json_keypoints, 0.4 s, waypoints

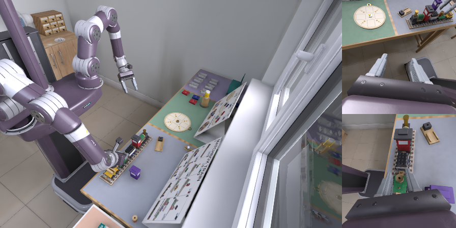R 400 25 72, -17 66 -73, 97 25 0, 36. L 154 410 154, 62 -29 -73, -43 -90 -1, 62. Base. Camera 826 -364 891, -31 67 -68, 86 49 9
{"right": {"points": [420.3, -54.4, 159.2, 372.7, 18.1, 71.7, 426.9, 32.3, 72.0]}, "left": {"points": [79.9, 445.3, 241.4, 136.3, 373.2, 153.5, 171.8, 447.6, 153.9]}, "base": [0.0, 0.0, 0.000]}

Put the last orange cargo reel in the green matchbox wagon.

{"right": {"points": [456.0, -95.6, 192.6, 418.4, -16.3, 105.6, 477.0, -10.1, 105.9]}, "left": {"points": [79.8, 445.3, 241.4, 136.2, 373.3, 153.5, 171.7, 447.6, 154.0]}, "base": [0.0, -0.1, 0.000]}
